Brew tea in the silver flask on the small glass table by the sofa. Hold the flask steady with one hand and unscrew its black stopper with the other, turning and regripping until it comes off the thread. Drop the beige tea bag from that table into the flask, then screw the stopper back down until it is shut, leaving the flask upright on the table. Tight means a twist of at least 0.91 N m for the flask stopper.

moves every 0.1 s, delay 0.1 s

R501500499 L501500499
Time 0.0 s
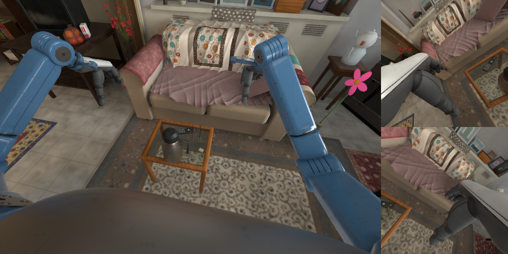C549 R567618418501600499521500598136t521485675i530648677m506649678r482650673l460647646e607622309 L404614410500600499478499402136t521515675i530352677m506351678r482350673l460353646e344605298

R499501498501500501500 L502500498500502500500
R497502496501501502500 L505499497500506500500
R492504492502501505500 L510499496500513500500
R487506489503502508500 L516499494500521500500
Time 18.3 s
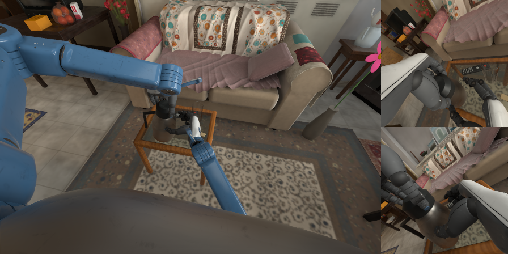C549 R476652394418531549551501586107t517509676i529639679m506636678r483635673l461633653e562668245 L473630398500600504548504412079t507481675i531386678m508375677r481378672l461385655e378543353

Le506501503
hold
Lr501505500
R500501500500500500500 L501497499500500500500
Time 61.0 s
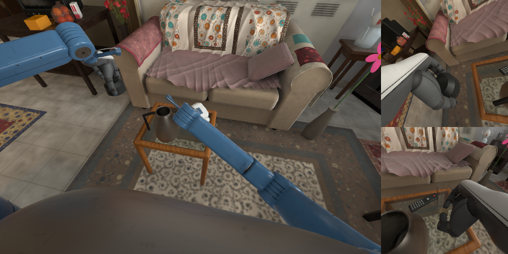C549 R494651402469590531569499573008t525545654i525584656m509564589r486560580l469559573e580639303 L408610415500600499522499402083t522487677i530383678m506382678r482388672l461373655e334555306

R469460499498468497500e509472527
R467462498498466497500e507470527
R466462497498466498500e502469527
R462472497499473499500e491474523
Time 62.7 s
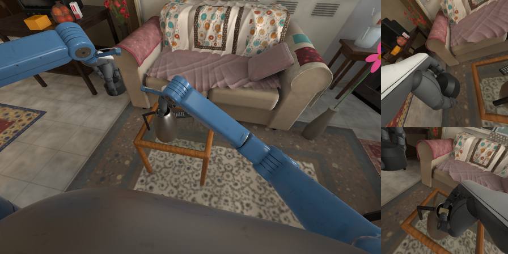C549 R462637399464593502504500600008t525545654i525584657m509564589r486560580l469559573e574625316 L408610415500600499522499402083t522487677i530383678m506382678r482388672l461373655e334555306

R503498503
R502498503
R502499502
R502499500500500500500 Lm500512498
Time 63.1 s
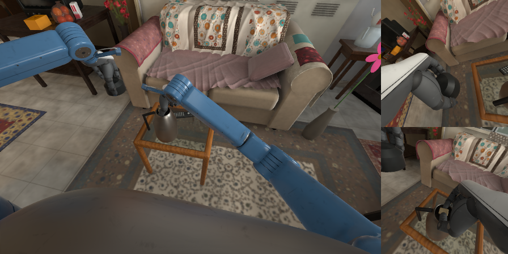C549 R462637400464593502504500600008t525545654i525584657m509564589r486560580l469559573e574625317 L408610415500600499522499402083t522487677i530383678m506382678r482388672l461373655e334555306

R501500500
hold
hold
R501499499t501505499r500501499
Rt500502500i500498499
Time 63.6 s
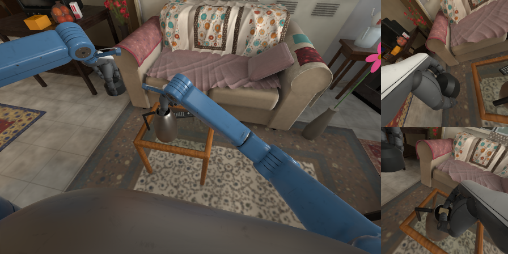C549 R462637401464593501504500600008t525545654i525584657m509564589r486560580l469559573e574625317 L408610415500600499522499402083t522487677i530383678m506382678r482388672l461373655e334555306

R501499499t500500499i500501500r500499500
Rt500499499r500499500
Ri500501500
Rt500498500i500501500
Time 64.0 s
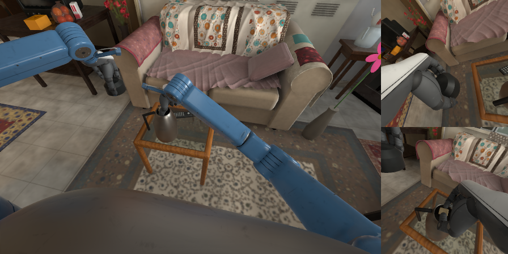C549 R463636401464593502504500600009t524545654i525585657m509564589r486560580l469559573e574625317 L408610415500600499522499402083t522487677i530383678m506382678r482388672l461373655e334555306

Rt500497500i500502500
R500499499t500494501i499507500m500498507r500499506l501498505
R500495499t499492501i498510500m500497510r500499505l500498504
R502491498500501501500t499491502i498511500m500498511r500498509l501497508
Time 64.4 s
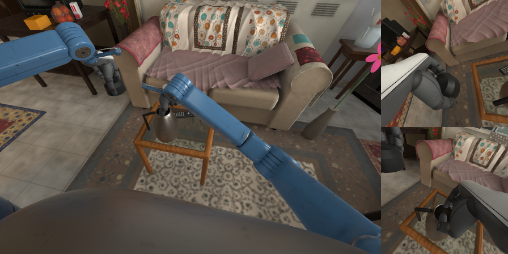C549 R463636401464593502504500600013t524541654i525588657m509563591r486559581l469559574e574624317 L408610415500600499522499402083t522487677i530383678m506382678r482388672l461373655e334555306

R511485494502503505500t499495501i499507500m500500508l500499505
R521484488503506511500t500499500m500501506r500499506l500500504e522513486
R533491481505510517500t500501499l501500502
R542501476507512522500r500500503l501500502
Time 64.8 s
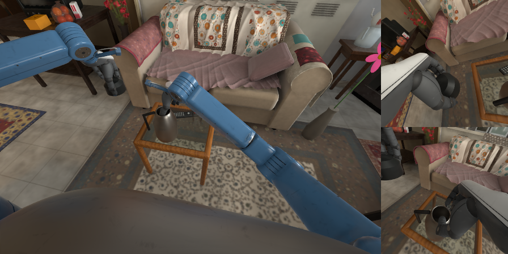C549 R467630398457590506509498600025t523534656i523599657m509561603r486557590l469556581e579627314 L408610415500600499522499402083t522487677i530383678m506382678r482388672l461373655e334555306

R545508474508514525500l501500502e550540439
R543509474507514525500l500499502e558524443
R537514476507514526500e554516444
R531522480508514526500e543516442
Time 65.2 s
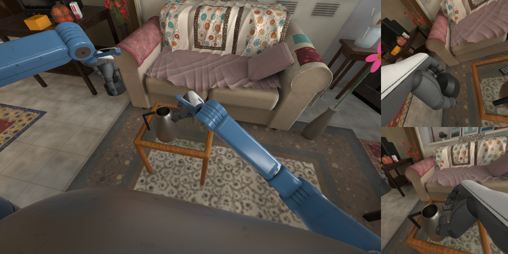C549 R483630390433569526531494595025t524534655i523599657m509562605r486557593l470556584e600643290 L408610415500600499522499402083t522487677i530383678m506382678r482388672l461373655e334555306

R520529485507513524500e519523442 Lt501465496
R509531491506511521500e492530444
R502528495505508515500e476530452
R500520497504505510500e474524463
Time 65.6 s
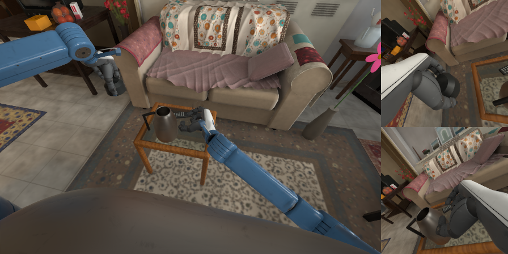C549 R491640384420538547550499586025t524534655i523599657m509562605r486557593l469555584e607655261 L408610416500600499522499402083t521487677i530383678m506382678r482388672l461373655e334555306

R501511498502504506500e480515478
Re490507492
hold
hold
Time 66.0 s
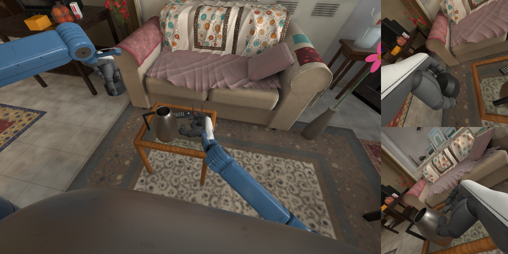C549 R491643384420531551554500584025t524534655i523599657m509562605r486557593l469555584e602659255 L408610416500600499522499402083t521487677i530383678m506382678r482388672l461373655e334555306

R500501499
Rt500499502i500502503m499500502r500500501
Rt500490512i499513514m499501518r499498507l501500502
Rt500472521i501532521m497523552r499500536l503495520
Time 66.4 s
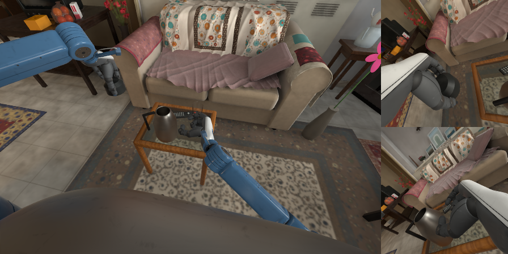C549 R491643384420531551554500584026t523534656i523601659m509561607r486557594l470555585e602659255 L408610416500600499522499402083t521487677i530383678m506382678r482388672l461373655e334555306

Rt500460518i503541515m497556566r494543573l498517557
Rt499464507i507533504m498572548r496587568l491562565
Rt498480500m500555519r497582536l488588538
Rt498492499i504504499m500528502r501550504l491567505
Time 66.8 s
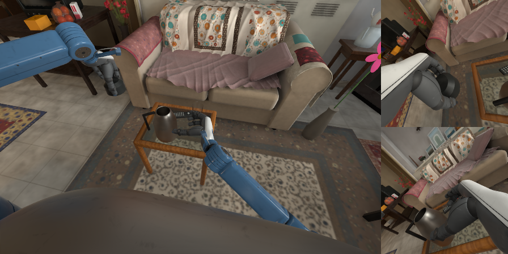C549 R491643384420531551554500584124t523490676i528647677m505625678r481618675l464594654e602659255 L408610416500600499522499402083t521487677i530383678m506382678r482388672l461373655e334555306

Rt499496499m500517500r501518498l500528493
Rl500513494
hold
Rl499508496
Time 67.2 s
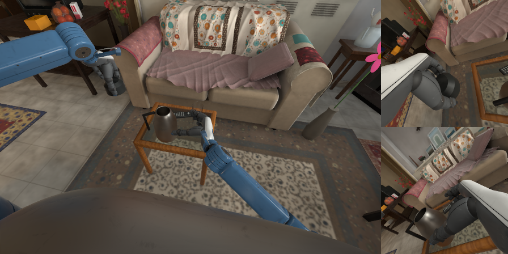C549 R491643384420531551554500584136t521485675i530648677m506648678r482649673l461642649e602659254 L408610416500600499522499402083t521487677i530383678m506382678r482388672l461373655e334555306

hold
hold
hold
R496502501
R491504503
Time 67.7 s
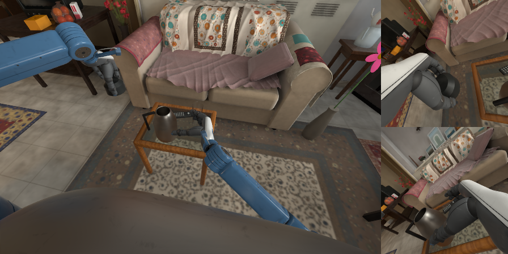C549 R491643384420531551554500584136t521484675i530649677m506649678r482649673l460647646e602659254 L408610416500600499522499402083t521487677i530383678m506382678r482388672l461373655e334555306

R483507506500499500500
R476509509
R473510513e472503515
R472510516e471502517
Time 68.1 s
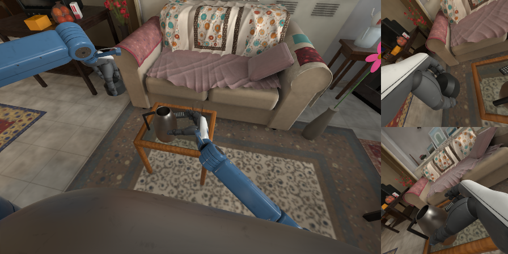C549 R484645387419531550553500585136t521484675i530649677m506649678r482649673l460647646e595661257 L408610416500600499522499402083t521487677i530383678m506382678r482388672l461373655e334555306

R473510517e471501518
R473510516e471501517
R475509515e472500515
R477508514e473499514
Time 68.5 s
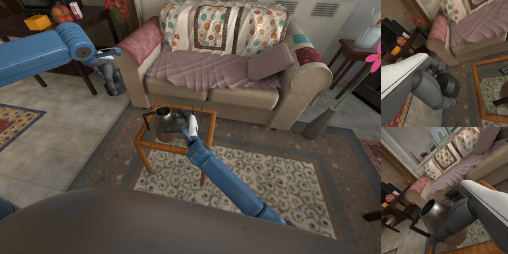C549 R472650395419531550553500585136t521484675i530649677m506649678r482649673l460647646e583661263 L408610416500600499522499402083t521487677i530383678m506382678r482388672l461373655e334555306

R482506512e478498512
R486505509e482498510
R491504505e488499507
R495502503
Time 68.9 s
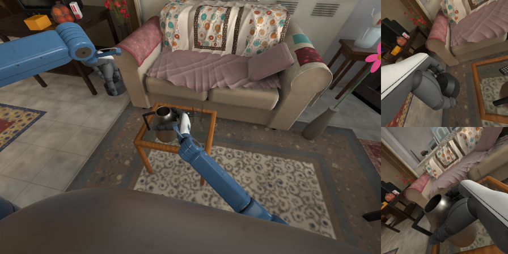C549 R463653400419531550553500585136t521484675i530649677m506649678r482649673l460647646e574661267 L408610416500600499522499402083t521487677i530383678m506382678r482388672l461373655e334555306

R498501501
hold
hold
hold
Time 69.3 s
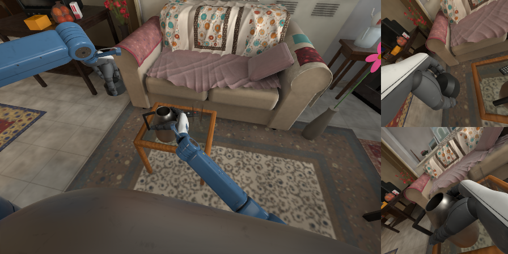C549 R462653401420531551553500585136t521484675i530649677m506649678r482649673l460647646e572661268 L408610415500600499522499402083t521487677i530383678m506382678r482388672l461373655e334555306

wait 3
Rt500504501i500498501 L502500499
Rt500508501i500492501m500497499r500497500l500497502 L506500498
Rt500509501i500491501m500496500r500496500 L512501496
Rt500507500m500495500 L524503493
Rt500506500i500496500m500494500r500496500l500498501 L535505490
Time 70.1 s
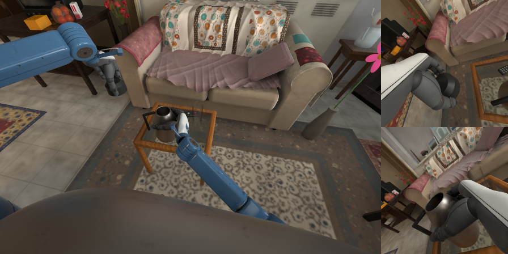C549 R462653401420531551553500585130t522492676i530640678m506646678r482646673l460645647e572661268 L410610415500600499522499402083t521487677i530383678m506382678r482388672l461373655e335555307

Rt499506500i500495500l500498501 L544507488
Rt499506500i500495500m500499500r500496500 L549507487
Rt500507500i500495500m500501500r500496500 L551507486e520504531
Rt500501500i500495500r500501500 L551508486e524505533
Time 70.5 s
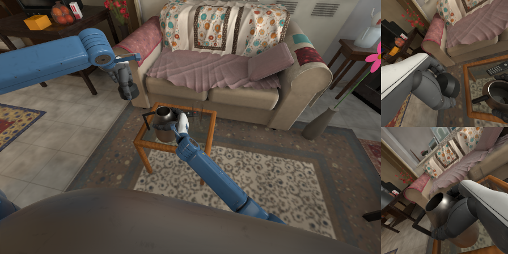C549 R461653401420531551553500585117t521499676i530634678m506642678r482642673l460643648e572661268 L431613410500600500522500402083t521487677i530383678m506382678r482388672l461373655e343558320

Ri500495500 L551507486e525507533
Rt500509501i500497500m500497500r500499500l500498501 L551508486e530507535
Rt500524501i499491501m500494501l500495502 L550509486500500500500e530506533
Rt501537499i499485501m500490501r500497500l501493503 L547510487
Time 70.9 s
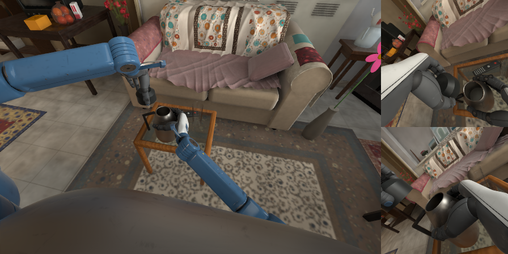C549 R461653401420531551553500585116t522500676i530632678m506642678r482643673l460642649e572661268 L450616404500600500522500402083t521487677i530383678m506382678r482388672l461373655e351560331

Rt501538498i499482501r500495501l501494503 L534515490500501500500
Ri499480501m500488500l500496502 L521521494
Rt501536498r501493501 L509519497
Rr501494501l500501500 L503512498
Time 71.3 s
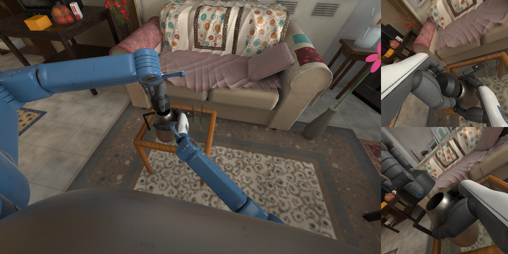C549 R461654401420531551553500585111t522504677i530632678m506642678r482643673l461636651e572661268 L464623400499600500522500402083t521487677i530383678m506382678r482388672l461373655e361565341

R500501499l500502499 L500505499
R500503499
R501504499t500536498l500497501
R501505499
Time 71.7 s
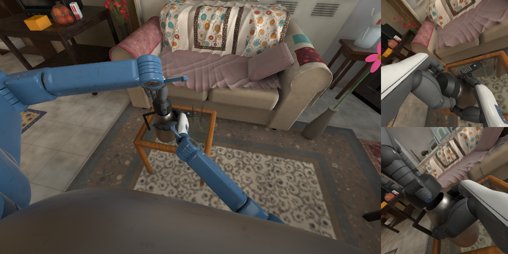C549 R461654401420531551553500585111t523504677i530631678m506642678r482642673l461637651e572661268 L465626400500600500521500402083t521487677i530383678m506382678r482388672l461373655e362567341

L501500499
Rt498537498i499481501r500495501l500497501
hold
hold
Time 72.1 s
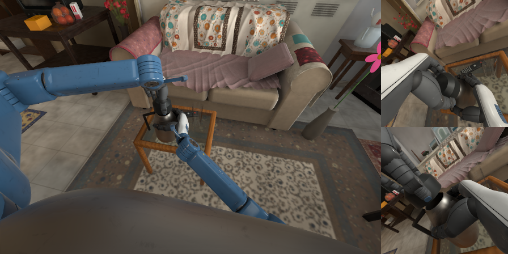C549 R461654401420531551553499585111t524504677i531631678m506641678r483642673l461635652e572661268 L465626400500600500521500402083t521487677i530383678m506382678r482388672l461373655e362567341

R500504499t496537498l499499501 L500502500
L501504500
L501505499
Rt495537498l500501500 L501505499
L501505499
